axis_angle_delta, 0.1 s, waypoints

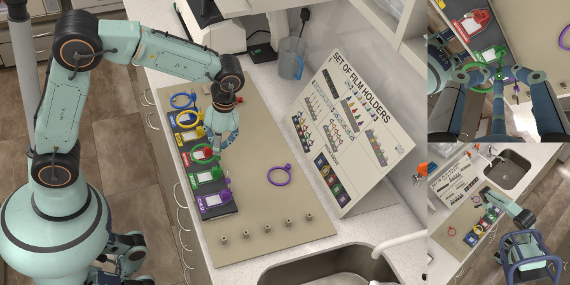R 395 -58 148, -10 1 -100, 53 -85 -6, 13, tips 0 -13 146, 12 7 145, -14 8 146. Base. Camera 145 -868 1086, 19 65 -74, 96 -29 -1

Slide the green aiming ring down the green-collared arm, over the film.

position: 0.0 0.0 -0.3; gripper: 0.1; thumb: 0.0 0.7 -0.3; index: -0.5 -0.3 -0.2; middle: 0.8 -0.7 -0.5
base: 0.0 0.0 0.0
